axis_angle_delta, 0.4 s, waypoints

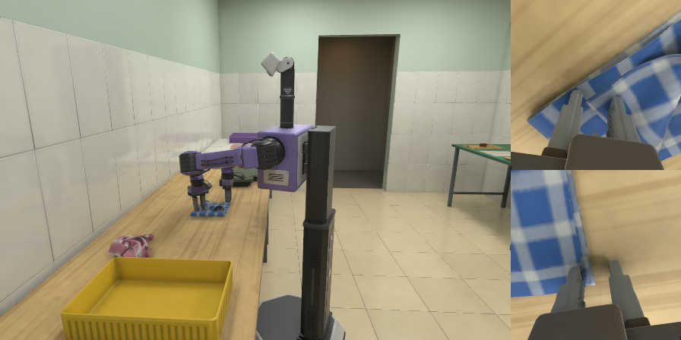R 424 -155 20, 0 0 -100, 30 -95 0, 29. L 500 26 25, -2 -3 -100, -51 -86 4, 29. Base. Camera -349 1407 616, 35 -90 -24, -93 -36 -1

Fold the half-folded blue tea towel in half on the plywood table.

right position: 0.0 0.0 0.0
left position: 0.0 0.0 -1.2
base: 0.0 0.0 0.0
